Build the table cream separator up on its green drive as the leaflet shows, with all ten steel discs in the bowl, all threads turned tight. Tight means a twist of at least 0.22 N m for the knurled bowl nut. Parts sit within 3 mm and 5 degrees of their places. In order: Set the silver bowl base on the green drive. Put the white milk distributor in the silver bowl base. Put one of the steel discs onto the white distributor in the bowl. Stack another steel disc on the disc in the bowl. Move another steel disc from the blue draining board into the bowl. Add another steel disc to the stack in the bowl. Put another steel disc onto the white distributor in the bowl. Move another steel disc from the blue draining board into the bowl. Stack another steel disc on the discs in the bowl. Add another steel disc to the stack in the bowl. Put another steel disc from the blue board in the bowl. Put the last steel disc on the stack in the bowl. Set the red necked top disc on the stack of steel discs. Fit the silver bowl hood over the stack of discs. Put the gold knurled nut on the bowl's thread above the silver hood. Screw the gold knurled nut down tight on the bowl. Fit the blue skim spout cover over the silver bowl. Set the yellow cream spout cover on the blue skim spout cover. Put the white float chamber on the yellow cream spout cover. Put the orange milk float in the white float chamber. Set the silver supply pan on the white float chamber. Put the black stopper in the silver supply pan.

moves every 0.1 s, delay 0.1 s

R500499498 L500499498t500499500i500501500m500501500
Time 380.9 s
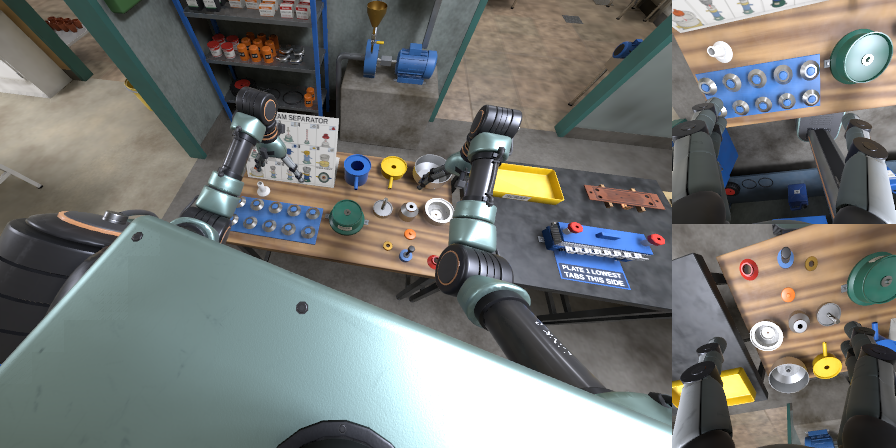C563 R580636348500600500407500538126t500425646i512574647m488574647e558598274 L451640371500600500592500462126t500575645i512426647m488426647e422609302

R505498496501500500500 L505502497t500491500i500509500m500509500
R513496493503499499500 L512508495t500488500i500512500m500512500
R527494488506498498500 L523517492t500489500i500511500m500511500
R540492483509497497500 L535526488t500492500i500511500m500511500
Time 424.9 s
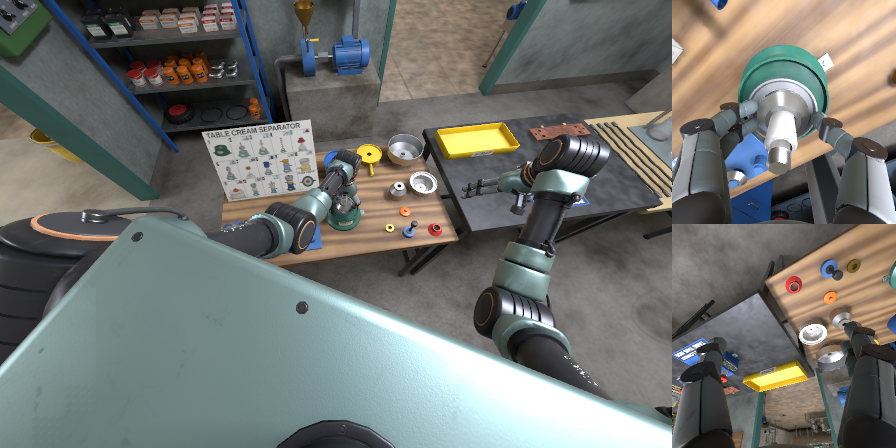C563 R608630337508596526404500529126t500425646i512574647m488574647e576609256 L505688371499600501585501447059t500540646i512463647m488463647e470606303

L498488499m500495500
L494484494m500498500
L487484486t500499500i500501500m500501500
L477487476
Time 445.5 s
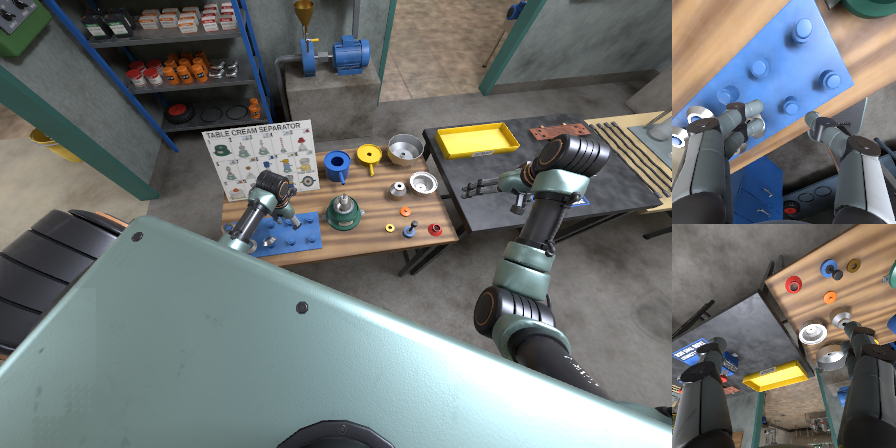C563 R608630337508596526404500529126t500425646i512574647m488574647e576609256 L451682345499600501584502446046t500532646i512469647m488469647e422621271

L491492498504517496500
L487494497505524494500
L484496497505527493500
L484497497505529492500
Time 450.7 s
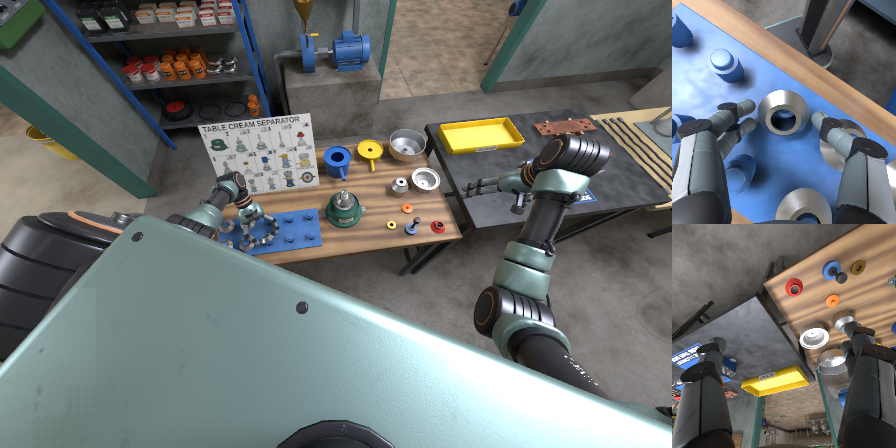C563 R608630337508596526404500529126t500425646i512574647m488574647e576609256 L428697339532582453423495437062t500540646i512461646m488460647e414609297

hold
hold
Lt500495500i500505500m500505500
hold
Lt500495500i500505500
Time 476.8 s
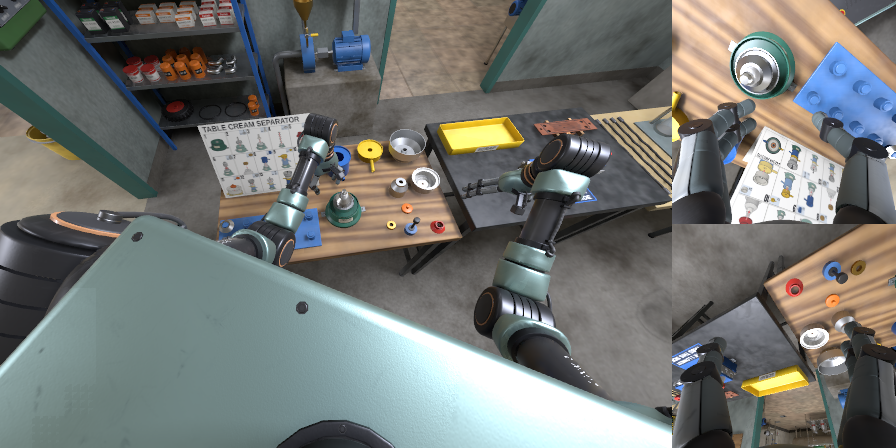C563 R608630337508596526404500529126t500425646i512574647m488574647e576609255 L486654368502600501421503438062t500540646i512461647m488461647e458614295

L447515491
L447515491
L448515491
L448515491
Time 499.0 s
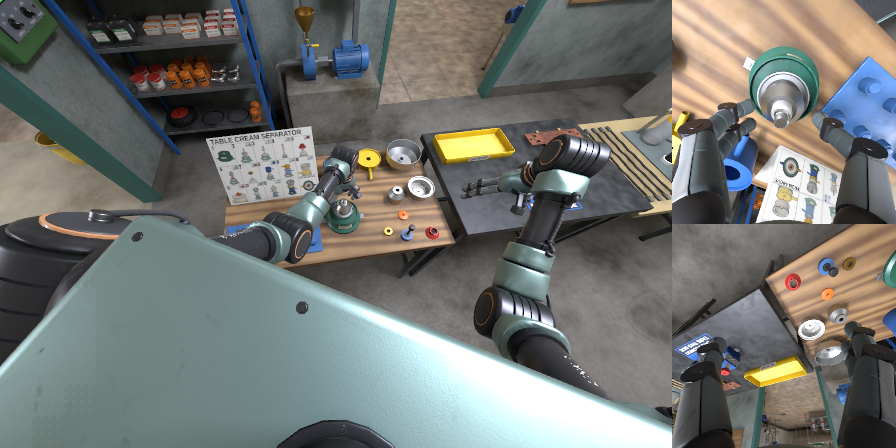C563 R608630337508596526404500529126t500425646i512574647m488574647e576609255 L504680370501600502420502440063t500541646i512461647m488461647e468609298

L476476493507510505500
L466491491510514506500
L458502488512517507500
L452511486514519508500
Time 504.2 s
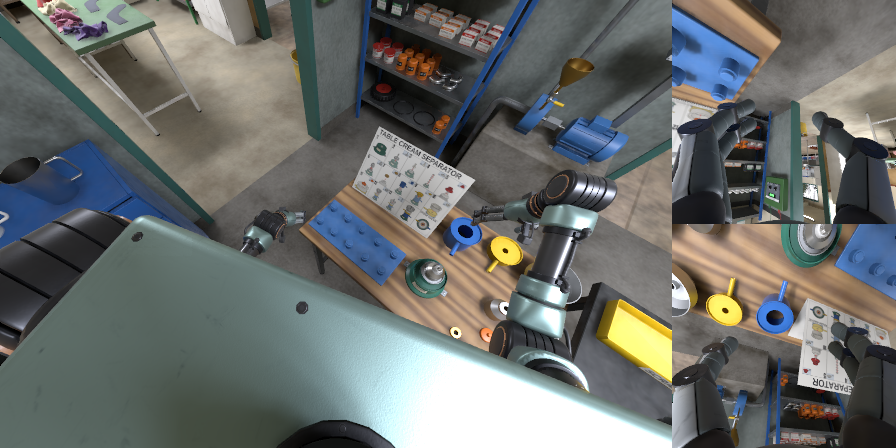C563 R613642315505598519404499529098t500441645i512556646m488556646e584615236 L453687358508580560401500513063t500541646i512461647m488461647e418620252

R511525454495501502500t500506500i500487500m500487500
R510524453495500502500t500507500i500488500m500488500
R510524452495500502500t500508500i500488500m500488500
R510523451496500502500t500509500i500488500m500488500
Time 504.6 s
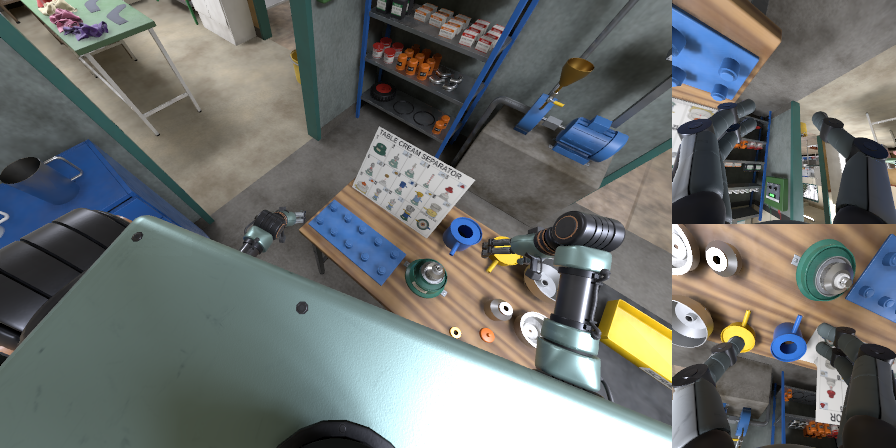C563 R617652298503599512405499530078t500447646i512543647m488543647e590615220 L453688358508580560401500513063t500541646i512461647m488461647e418620252

R510522451497500502500t500509500i500490500m500490500
R510520451497500501500t500509500i500495500m500495500
R510520450t500509500i500497500m500497500
R509520449498500501500t500507500i500499500m500499500
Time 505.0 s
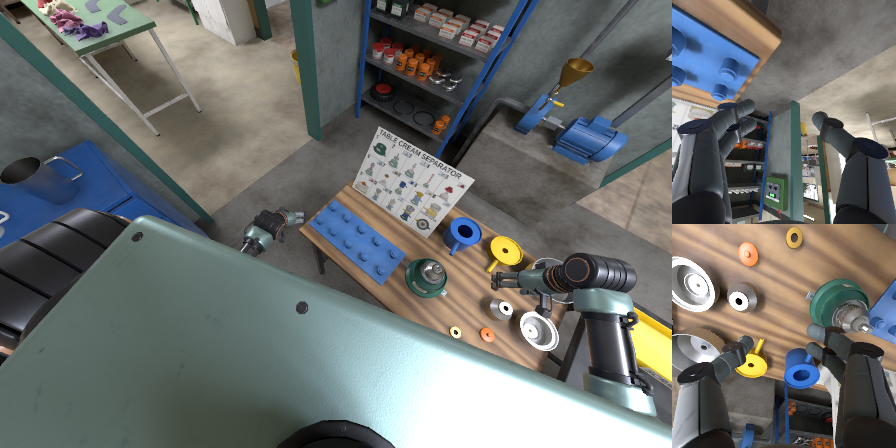C563 R621661277501600508405498530058t500458646i512533647m488533647e598607199 L453687358508580560401500513063t500541646i512461647m488461647e418620252

R509519450498500501500t500507499i500492499m500492499
R510518451498500501500t500503500i500499500m500499500
R510518450498500501500t500504500i500497500m500497500
R509518450i500502500m500502500
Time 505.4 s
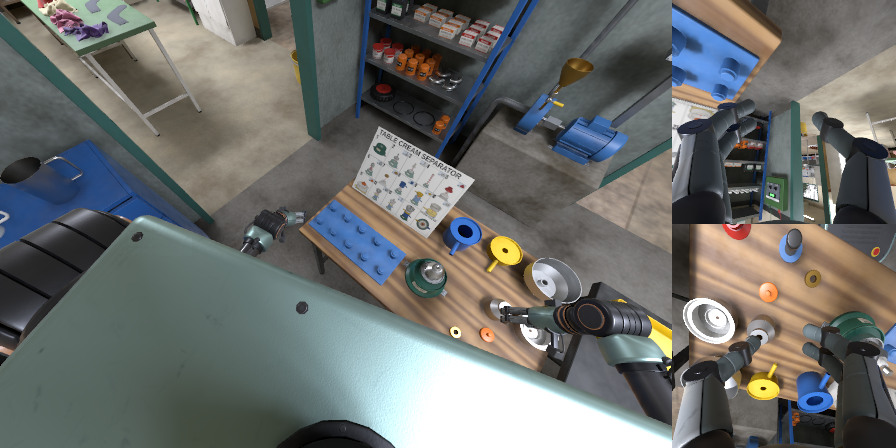C563 R625670256499600505405498530047t500465645i512529646m488529646e608590181 L453687358508580560401500513063t500541646i512461647m488461647e418620253

R509520449499501500500i500502500m500502500
R509521452499501501500
R509523453498500501500
R508526455
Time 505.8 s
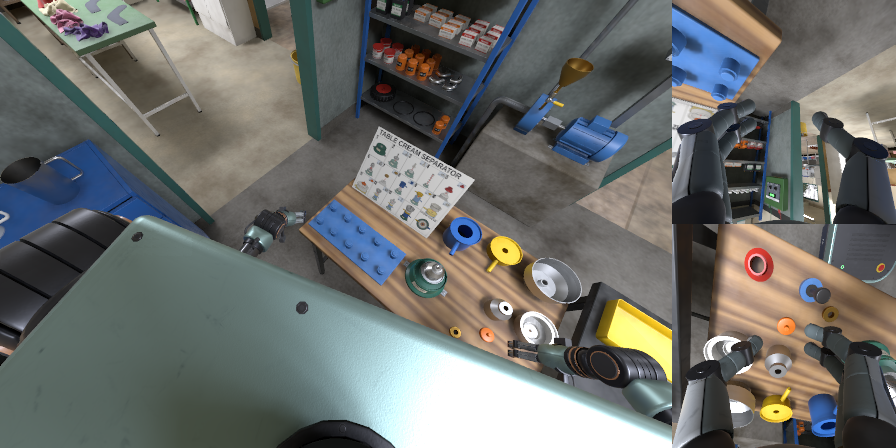C563 R629679235498600503405497531046t500467645i512531646m488531646e616570175 L453687358508580560401500513063t500541646i512461647m488461647e418620253

R507530458499500500500
R507537462499500500500
R506540469499500500500
R502539480
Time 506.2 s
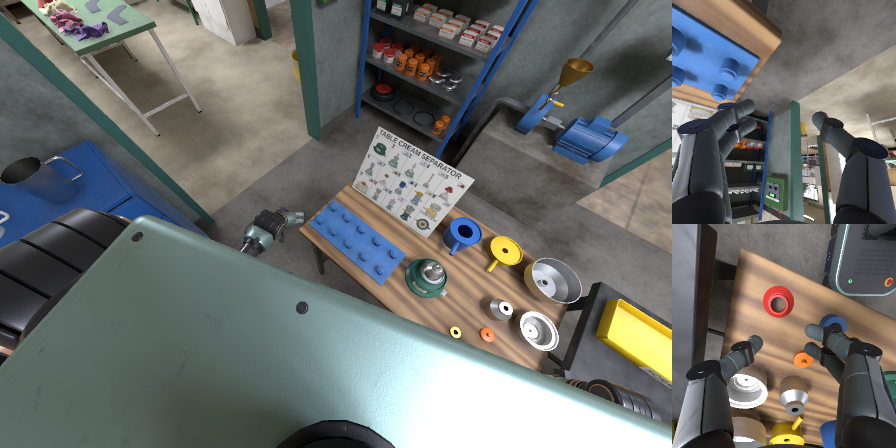C563 R633696217498600501405497531046t500467645i512531646m488531646e606580169 L453687358508580560401500513063t500541646i512461647m488461647e418620253

R500536489
R500525497
R499515500
R499506500
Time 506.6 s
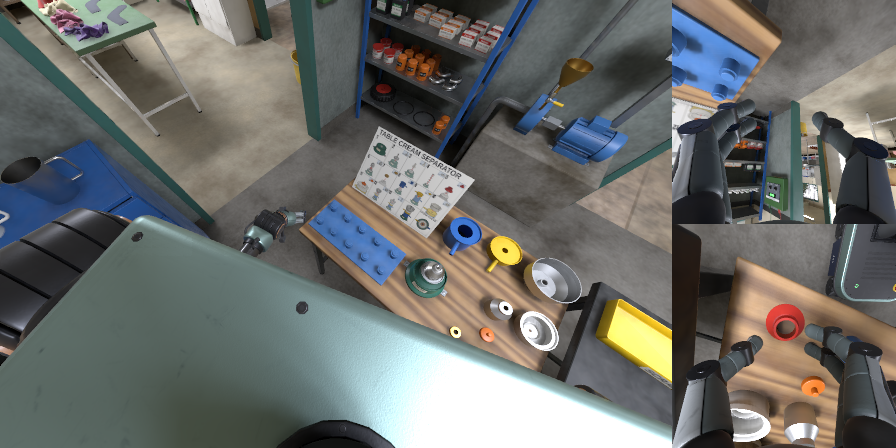C563 R633708214497600501405497531046t500467645i512531646m488531646e597593171 L453687358508580560401500513063t500541646i512461647m488461647e418620253

hold
hold
hold
R499504500t500501500
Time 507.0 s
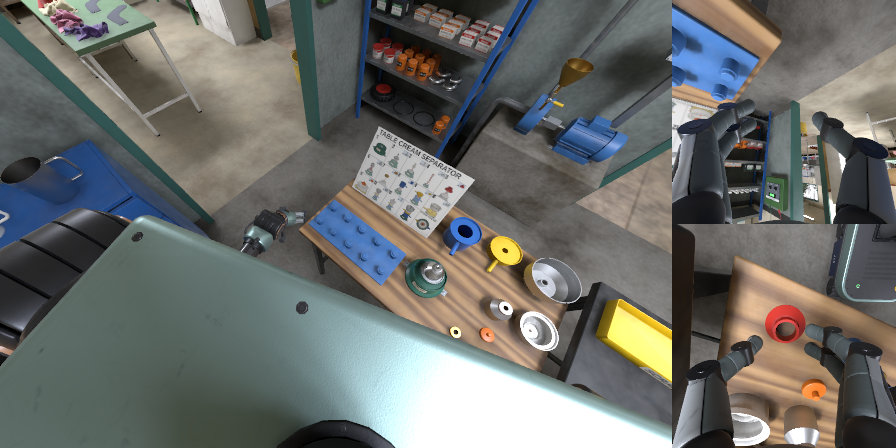C563 R633708214498600501405498531046t500467645i512531646m488531646e597593171 L453687358508580560401500513063t500541646i512461647m488461647e418620253

R499510500t500505499i500497499m500497499
R499513500t500503500i500497500m500497500
R499513500t500503500i500498500m500498500
R499510500t500507499i500495500m500495500
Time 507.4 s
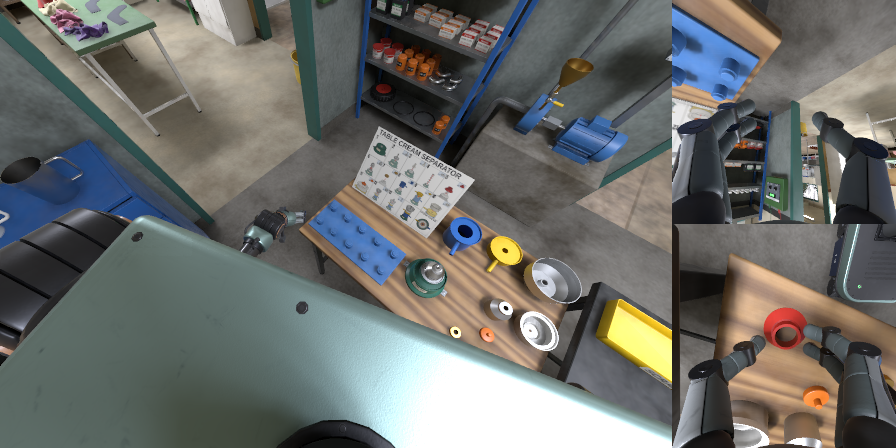C563 R633713214498600501405497531041t500471645i512529646m488529646e595597173 L453687358508580560401500513063t500541646i512461647m488461647e418620253

R499505499t500506500i500494500m500494500
R500501500i500491500m500491500
Rt500503501i500496501m500496501
Rt500504500i500496500m500496500
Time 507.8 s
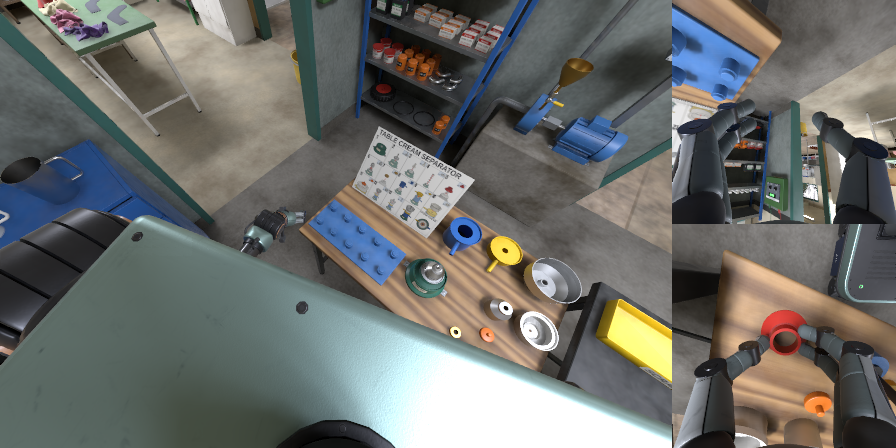C563 R633715214498600501405498531028t500476645i512522646m488521646e593600175 L453687358508580560401500513063t500541646i512461647m488461647e418620253

R499498499t500503499i500499499m500499499
R499491499t500508497i500494498m500494498
R499481501t500513495i500490497m500490497
R497467506t500513495i500489497m500489497
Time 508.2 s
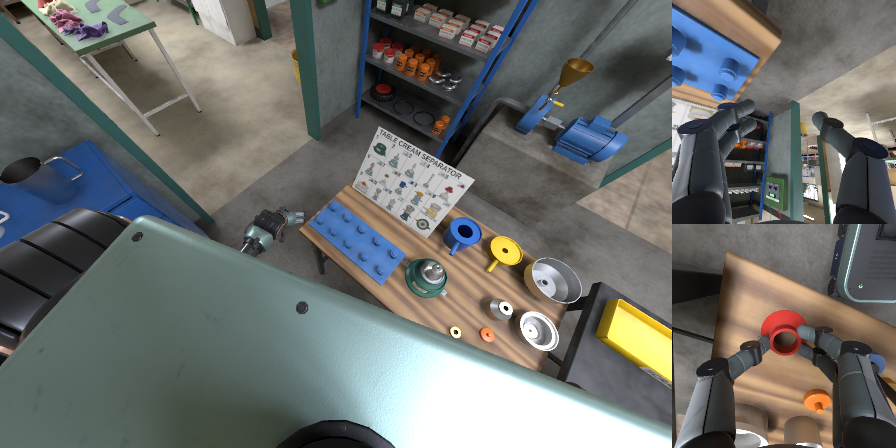C563 R632713214498600501405498531026t500478645i512522646m488521646e594599174 L453687358508580560401500513063t500541646i512461647m488461647e418620253

R493457513t500513496i500488497m500489497
R487456523
R483458531500500501500
R481463536i500488496
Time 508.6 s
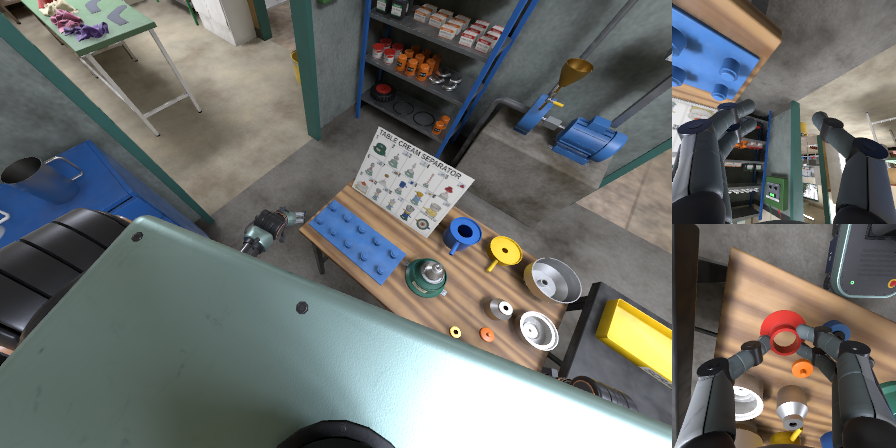C563 R628694223498600501405498531025t500479645i512521647m488520646e605582169 L453687359508580560401500513063t500541646i512461647m488461647e418620253

R480468539
R479472542
R478474543
R476477544
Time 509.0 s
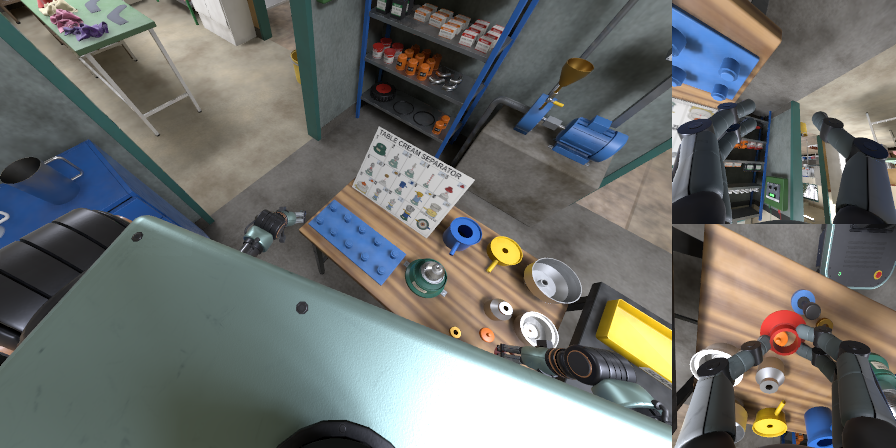C563 R621683238498600501405498531025t500479645i512521646m488520646e607582171 L453687358508580560401500513063t500541646i512461647m488461647e418620253

R475480544
R474483545
R473485546
R473487546
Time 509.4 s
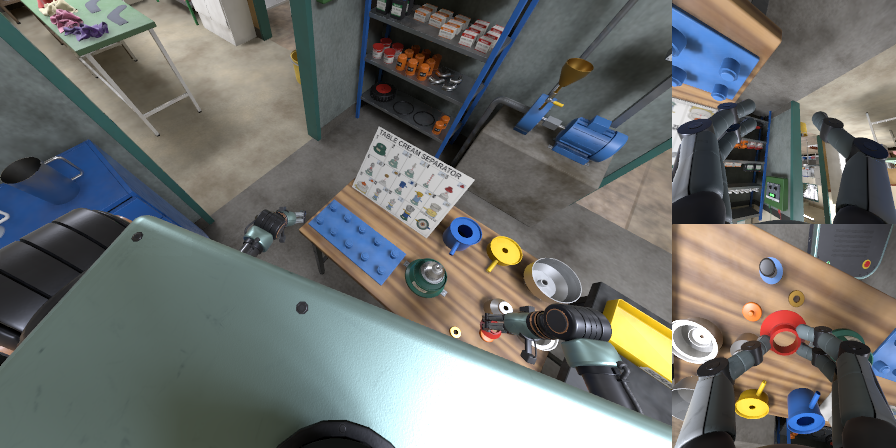C563 R610674260497600501405497531025t500479645i512521646m488520646e594604183 L453687358508580560401500513063t500541646i512461647m488461647e418620253

R472489546
R472492544
R471493545
R472494544
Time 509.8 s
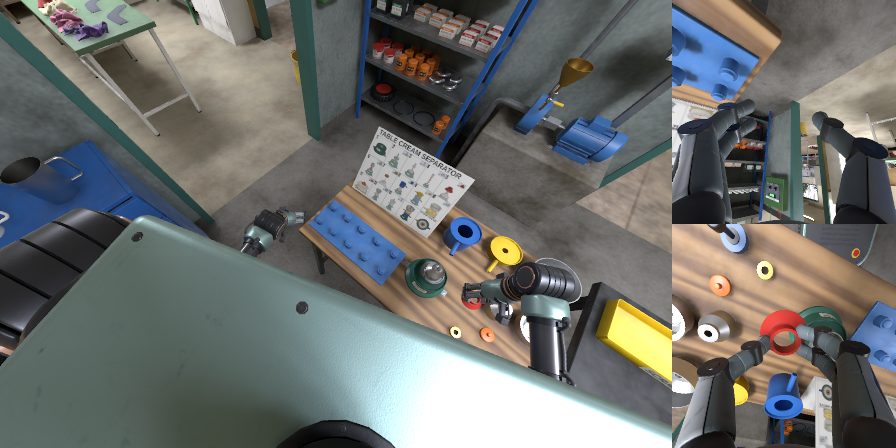C563 R600671277497600501405497531025t500479645i512521646m488520646e580617198 L453687358508580560401500513063t500541646i512461647m488461647e418620252

R472495545
R473498544
R477502538
R484507526
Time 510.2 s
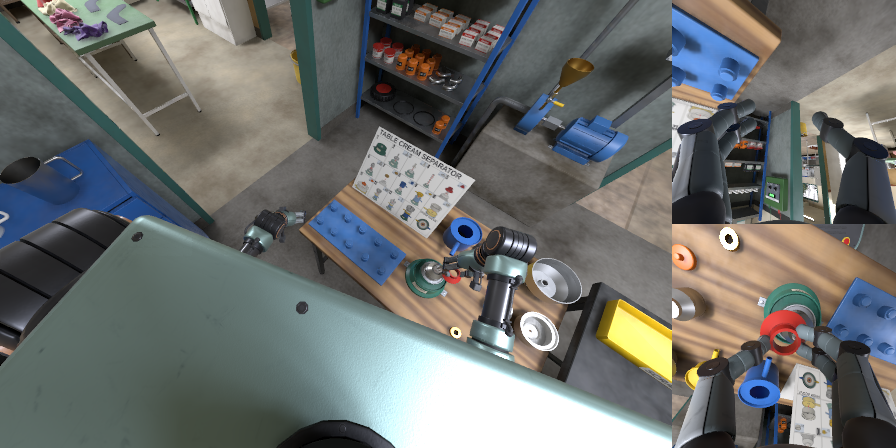C563 R588670298497600500405497531025t500479645i512521646m488520646e560623224 L453688358508580560401500513063t500541646i512461647m488461647e419620252

R491510514
R497512503
R500511499
R500507498
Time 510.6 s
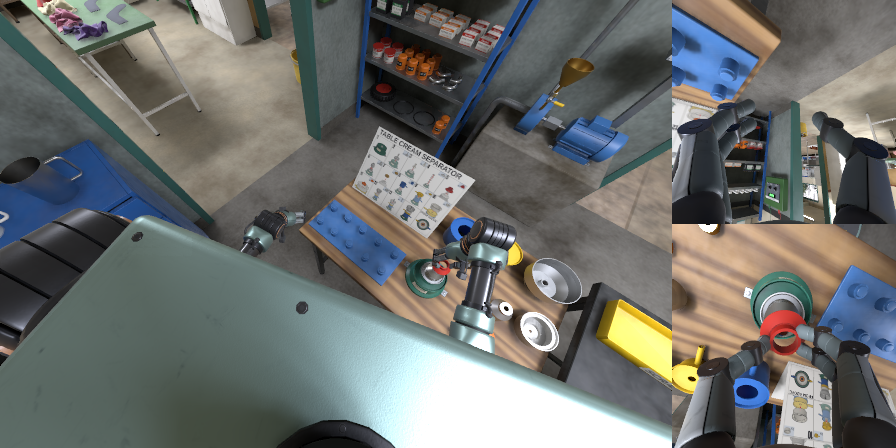C563 R585675302497600500405497531025t500479645i512521646m488520646e557623228 L453688358508580560401500513063t500541646i512461647m488461647e418620252

hold
R500499499
hold
R500500499
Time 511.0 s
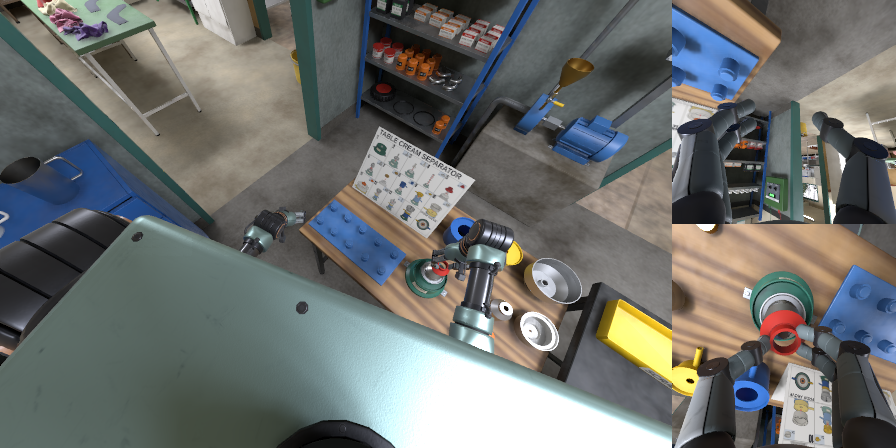C563 R585676302497600501405497531025t500479645i512521646m488520646e557623228 L453688358508580560401500513063t500541646i512461647m488461647e418620252

R500504498501500501500
R501509498501500502500
R501513498501500502500
R501514499501500502500
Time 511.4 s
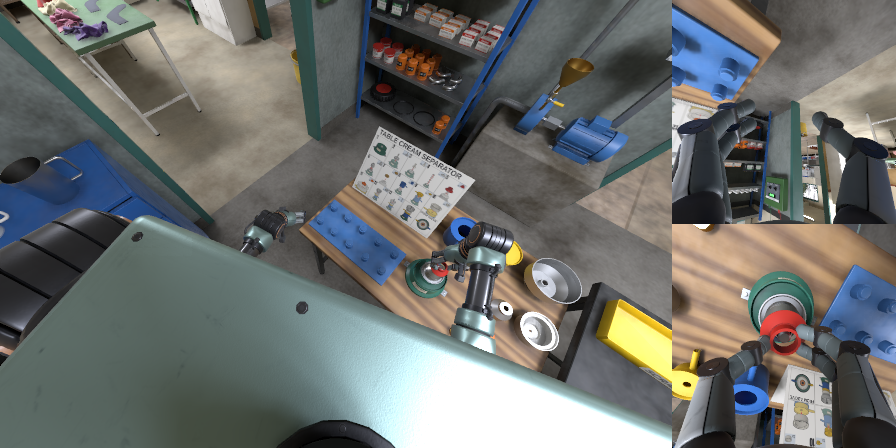C563 R585679302496600501405495531025t500479645i512521646m488520646e558623227 L453687358508580560401500513063t500541646i512461647m488461647e418620252

R501513499
R501511499t500510497i500491497m500492498
R500507499t500503499i500497499m500497499
R499504499t500499500i500501500m500501500
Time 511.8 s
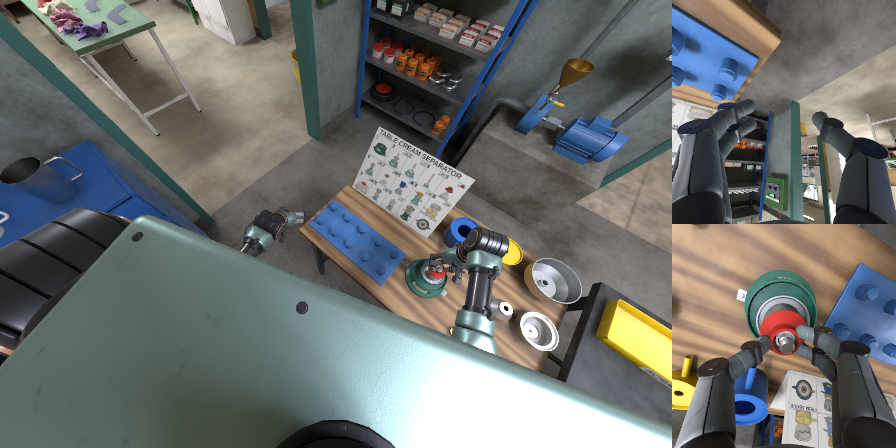C563 R586684302494600502405494531025t500478645i512521647m488520646e559623227 L453688358508580560401500513063t500541646i512461647m488461647e418620252

Rt500498500i500502500m500502500
Rt500497500i500503500m500503500
Rt500496500i500504500m500504500
Rt500492500i500508500m500508500
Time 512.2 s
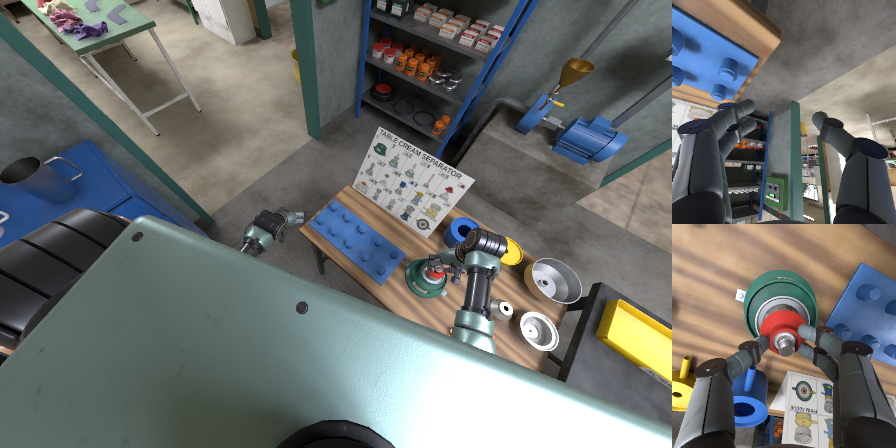C563 R585685302494600502405494531031t500475645i512524647m488523646e559623227 L453688358508580560401500513063t500541646i512461647m488461647e418620252

hold
hold
R500491499t500496500i500504500m500505500
R501481499t500488500i500511500m500512500
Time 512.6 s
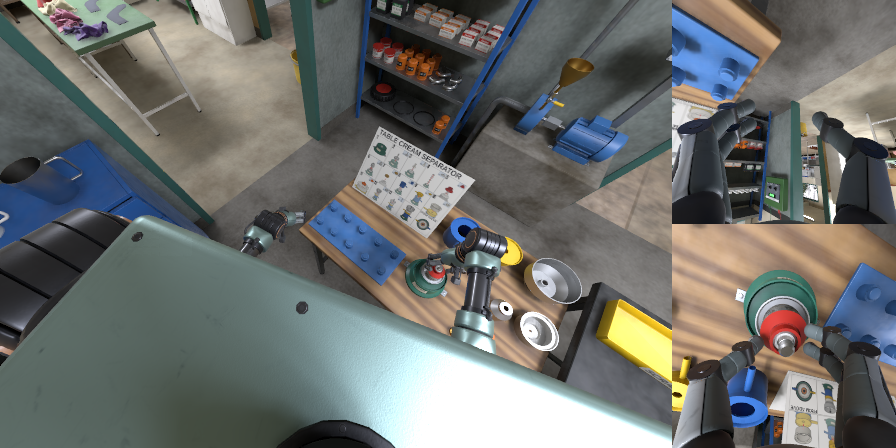C563 R585684302494600502405494531046t500468645i512531647m488530647e559623227 L453688358508580560401500513063t500541646i512461647m488461647e418620252

R505475497500499500500t500481500i500519500m500520500
R510473494500498500500t500483500i500518500m500518500
R521478489500497499500
R532486483499495499500
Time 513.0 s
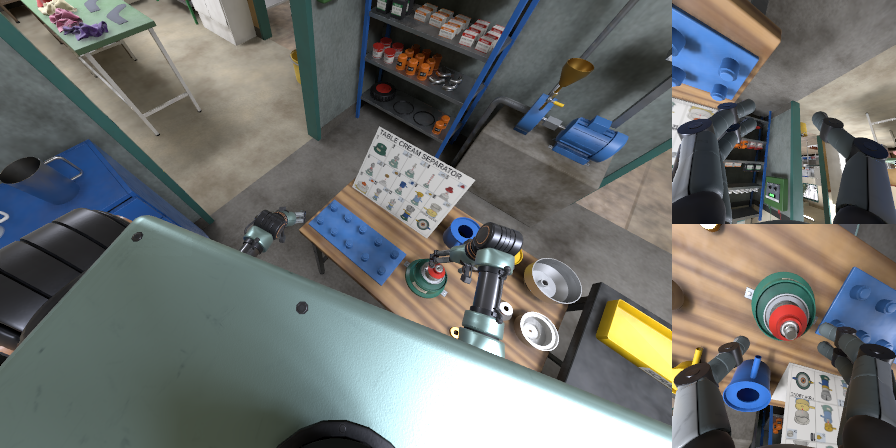C563 R590674299495600502404495528083t500450645i512549647m488550647e564623225 L453688358508580560401500513063t500541646i512461647m488461647e419620252

R541496479499493499500
R547502477500493499500
R548508475500493499500
R547512475500494499500
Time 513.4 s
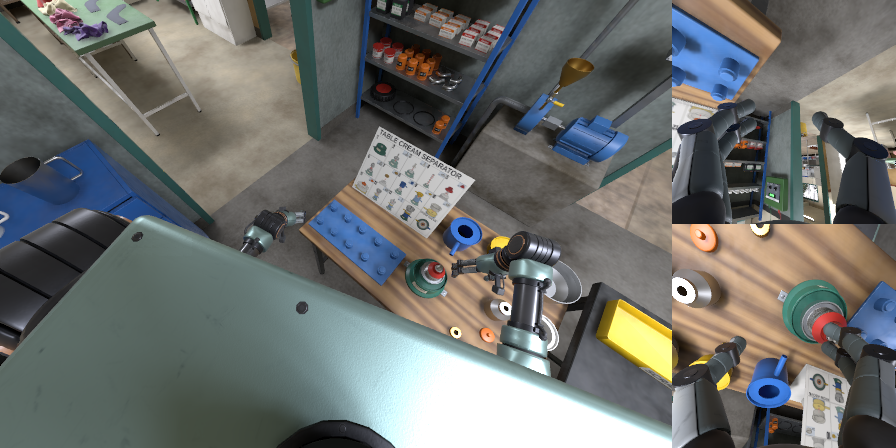C563 R606673291496600501402496520086t500448645i512551647m488551647e576620219 L453687358508580560401500513063t500541646i512461647m488461647e418620252

R546516475500494499500
R545518475500495499500
R543520476500495499500
R543522477500496499500
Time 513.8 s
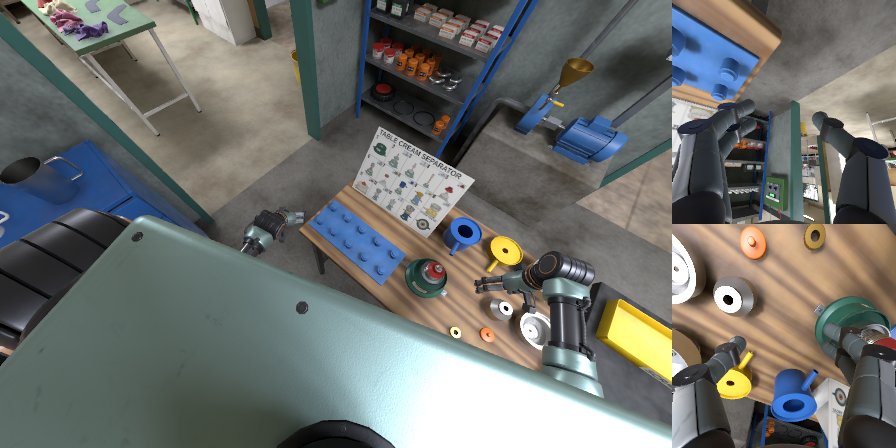C563 R626681281497600500401497512086t500448645i512551647m488551647e590614211 L453687358508580560401500513063t500541646i512461647m488461647e418620252

R541523478500496498500
R537524480500496498500
R526522485
R514517491500499499500
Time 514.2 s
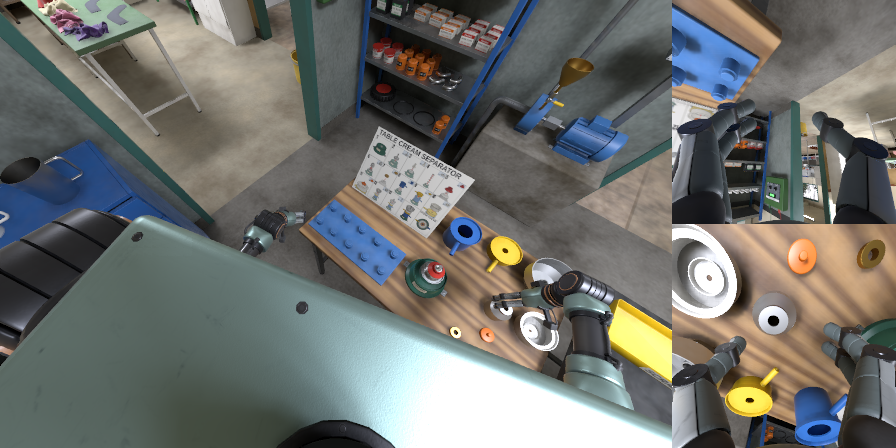C563 R642692272498600500400498506086t500448645i512551647m488551647e597610211 L453687358508580560401500513063t500541646i512461647m488461647e418620252

R505514496
R500512498
hold
hold
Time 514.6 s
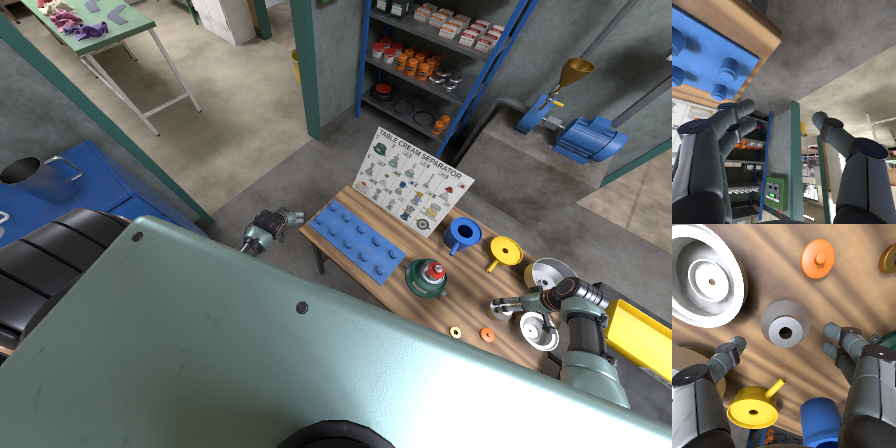C563 R645698270499600500400499505086t500448645i512551647m488551647e597610214 L453687358508580560401500513063t500541646i512461647m488461647e418620252

R499499500
hold
R499500499
R500504499
R500511500t500504500i500496500m500496500
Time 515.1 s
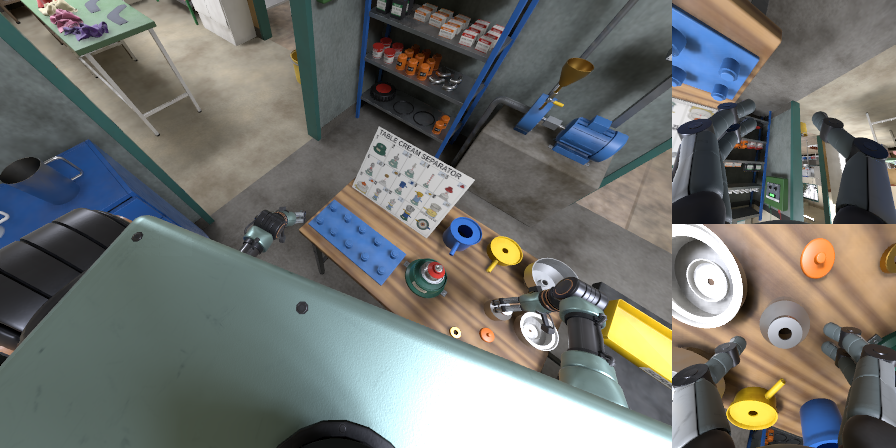C563 R645698270499600500400499505086t500448645i512551647m488551647e597610214 L453687358508580560401500513063t500541646i512461647m488461647e418620252

R499519501501499500500m500495500
R499524501t500502500i500501500m500500499
R499522500500500500500t500508500i500496500m500496500
R499517500t500501500i500497500
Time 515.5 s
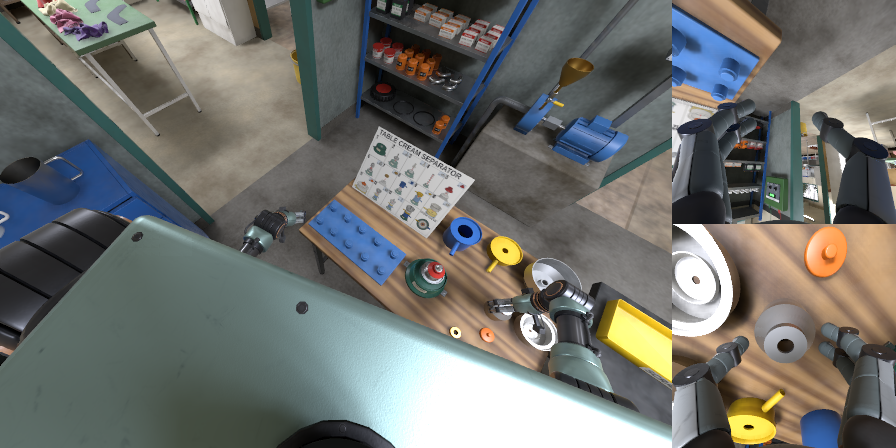C563 R645707271498600500400498504080t500452645i512549647m488548646e596611220 L453687358508580560401500513063t500541646i512461647m488461647e418620252

R499510499t500508500i500489500m500494500
R500505499i500495500m500495500
Rt500501500i500495500m500495500
Ri500499500m500499500
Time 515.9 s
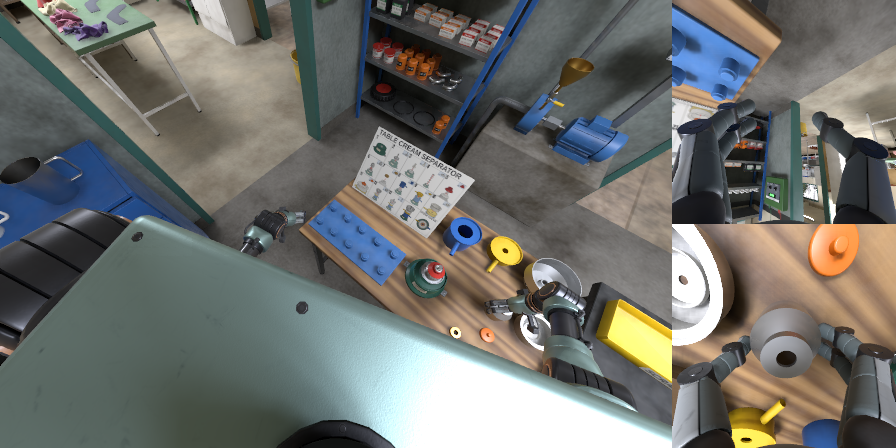C563 R645711271499600500400499505069t500457645i512544647m488543646e596610225 L453687358508580560401500513063t500541646i512461647m488461647e418620252

Rt500511499i500491499m500492500
R499498499t500523496i500484498m500484498
R499491499t500530494i500478497m500478497
R498481500i500478497
R490470504t500529493i500476496m500477496
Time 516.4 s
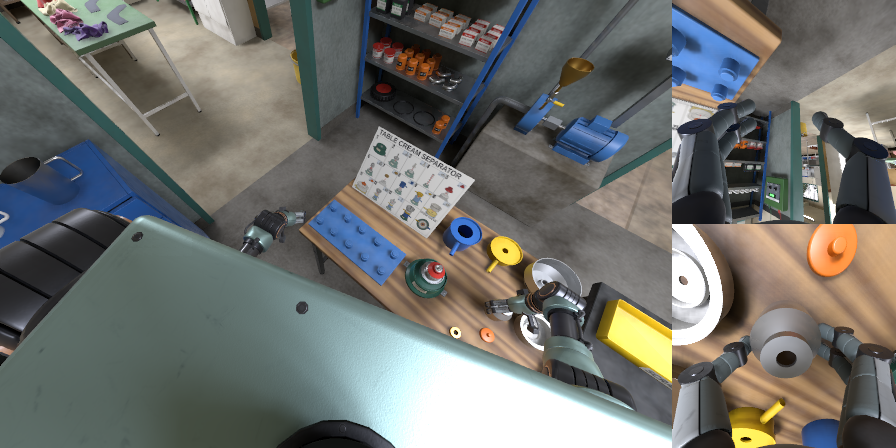C563 R645710271499600500400499505066t500459645i512543647m488542646e595611224 L453688358508580560401500513063t500541646i512461647m488461647e418620252

R480460508t500527494i500477497m500478497
R470457513t500526494m500479497
R465457516t500525494i500478497
R462459518t500525495i500479497m500480497
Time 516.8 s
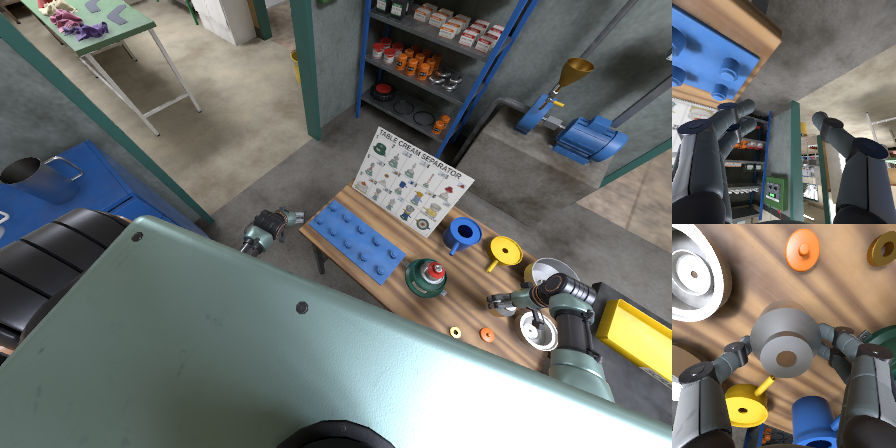C563 R637696274499600500400499505066t500459645i512542647m488541646e594612213 L453687358508580560401500513063t500541646i512461647m488461647e418620252

R460461519
R459463519
R457464520
R457468521
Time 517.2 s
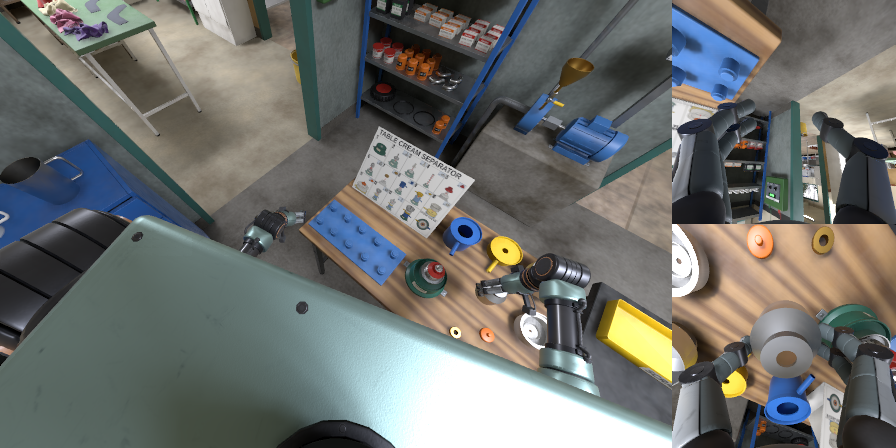C563 R621679282499600500400499505066t500459645i512542647m488542646e588615210 L453687358508580560401500513063t500541646i512461647m488461647e418620252

R454471523
R453479524
R452486525
R454494524
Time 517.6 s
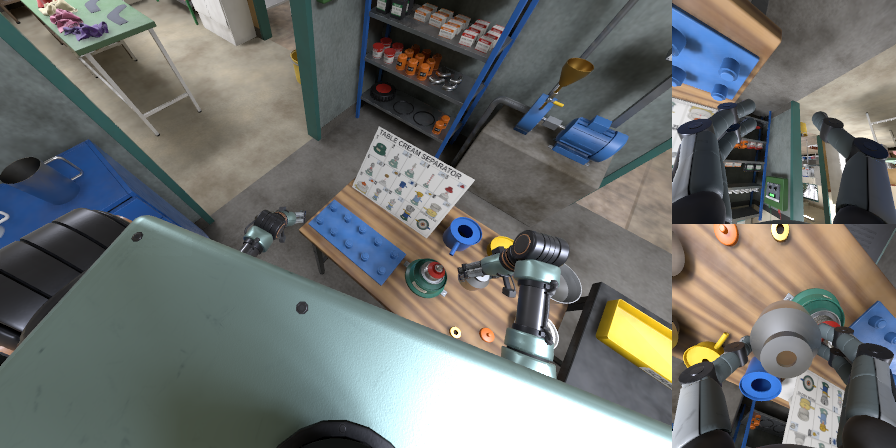C563 R600667294499600500400499505066t500459645i512542647m488541646e570622222 L453687358508580560401500513063t500541646i512461647m488461647e418620252

R458502521
R473510514
R488515506
R497516501
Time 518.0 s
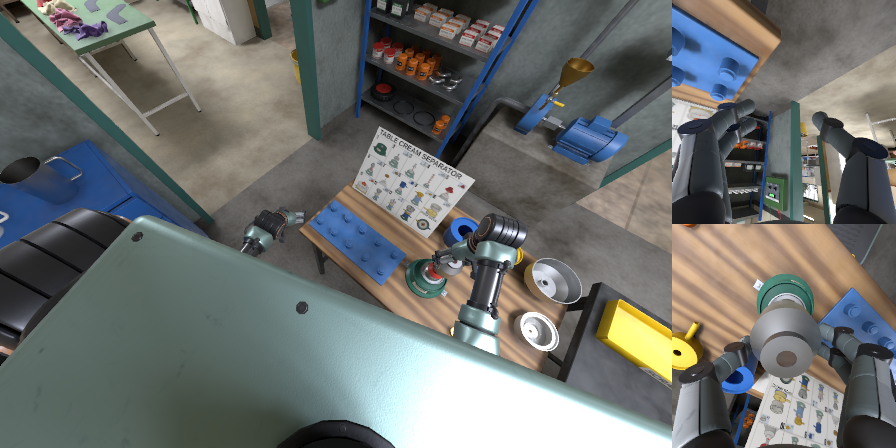C563 R586669302499600500400499505066t500459645i512542647m488542646e557623229 L453688358508580560401500513063t500541646i512461647m488461647e419620252

R500513498
R501507498
R500502499
hold
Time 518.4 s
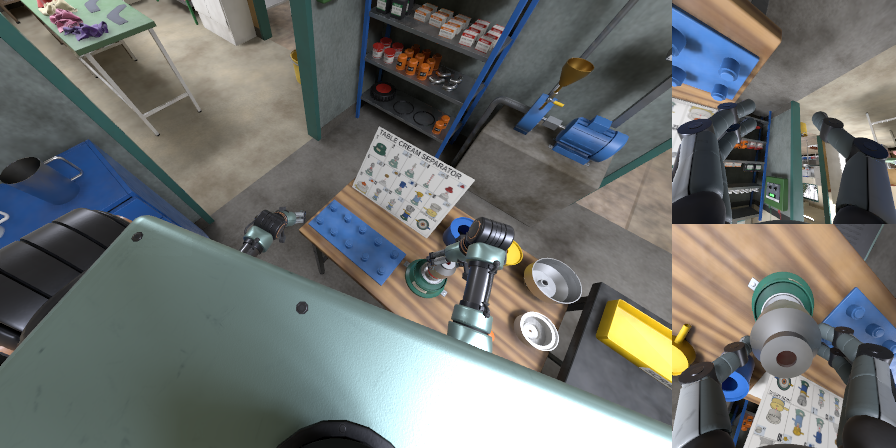C563 R585674302499600500400499505066t500459645i512542647m488541646e556623229 L453687358508580560401500513063t500541646i512461647m488461647e418620252

hold
R501505499
R501512499
R501521499501500500500
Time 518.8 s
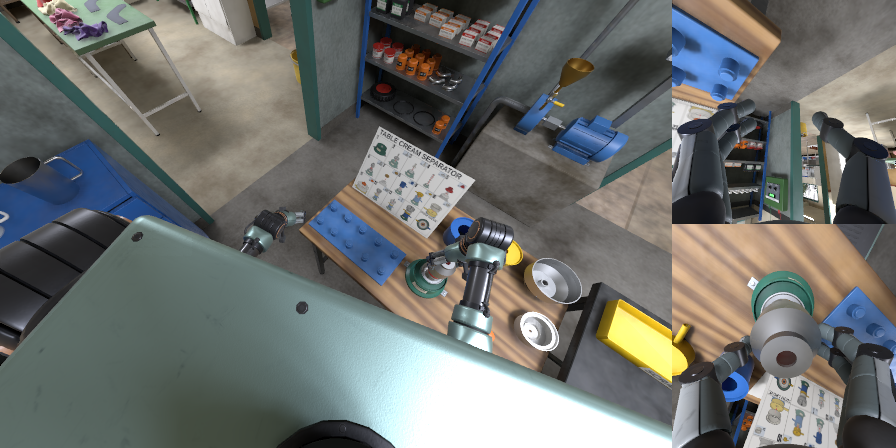C563 R585675302499600500400499505066t500459645i512542647m488542646e556623228 L453688358508580560401500513063t500541646i512461647m488461647e419620252

R501526500
R500523499
R500516499
R500512499
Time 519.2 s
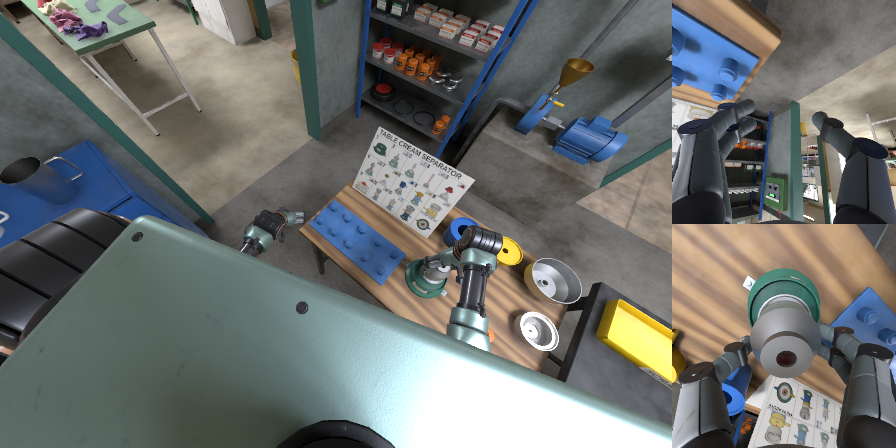C563 R585685302499600501400499505066t500459645i512542647m488541646e556623228 L453687358508580560401500513063t500541646i512461647m488461647e418620252

R500510499t500518497i500484498m500485498
R500507499t500506500i500495500m500495500
R500503499t500499500i500501500m500501500
R500500499t500498500i500502500m500502500
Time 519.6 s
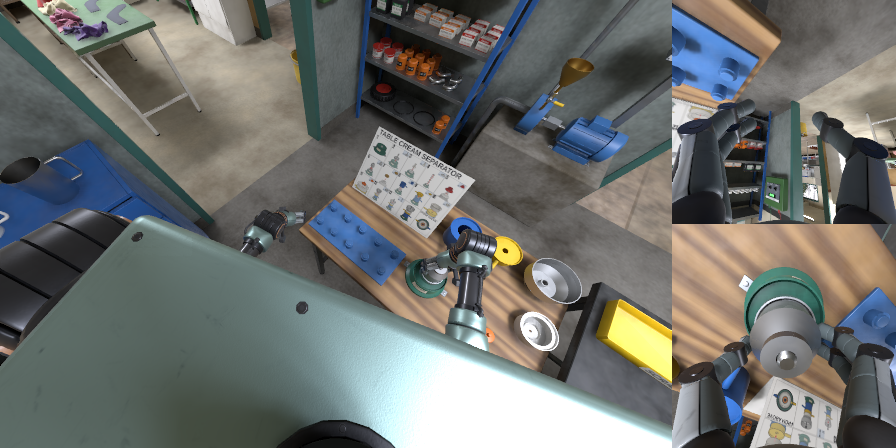C563 R585691302499600501400499505067t500458646i512543647m488542647e557623228 L453687358508580560401500513063t500541646i512461647m488461647e418620252

Rt500497500i500503500m500503500
Rt500497500i500504500m500504500
Rt500491500i500508500m500508500
Ri500505500m500506500
R500494499t500495500
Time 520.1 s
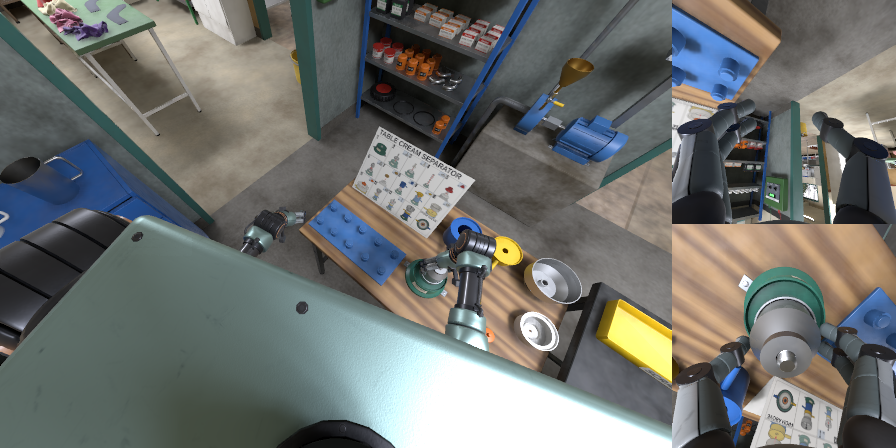C563 R586690302499600501400499505077t500453646i512548647m488547647e557623228 L453688358508580560401500513063t500541646i512461647m488461647e418620252

R500486499
R500476499
R499468499t500502500m500499500
R500469493t500512500i500491500m500491500
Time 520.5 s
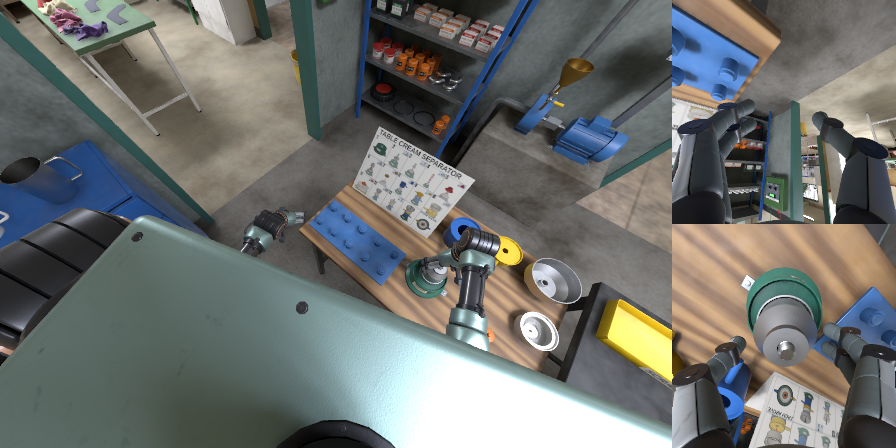C563 R586683302499600501400499505085t500448646i512551647m488550647e556623228 L453688358508580560401500513063t500541646i512461647m488461647e418620252

R502478485500501500500t500514500i500488500m500488500
R505488472500503501500t500510500i500488500m500488500
R508496458500504501500i500488500m500488500
R511505450499504500500t500503500i500495500m500495500
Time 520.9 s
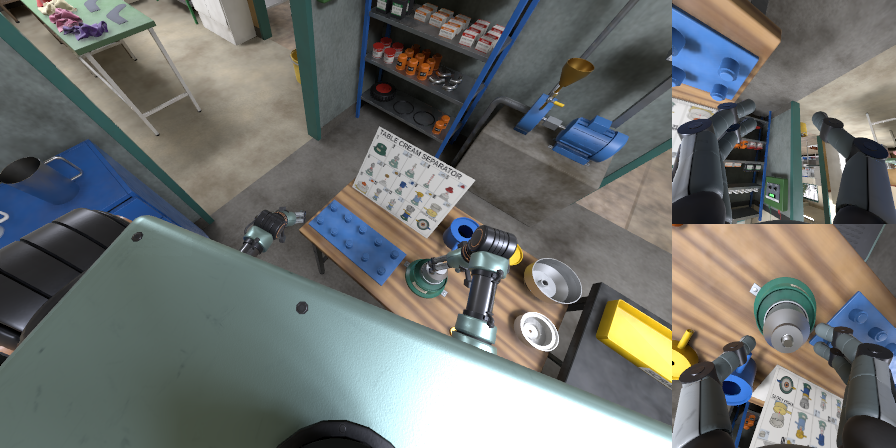C563 R587675294498600501400498507061t500461646i512539647m488539647e559624217 L453688358508580560401500513063t500541646i512461647m488461647e419620252

R513514449499505500500t500504500i500495500m500495500
R515522454500505501500t500505500i500497500
R516528457500504501500t500503499
R517532461500504500500t500511497i500491498m500491498
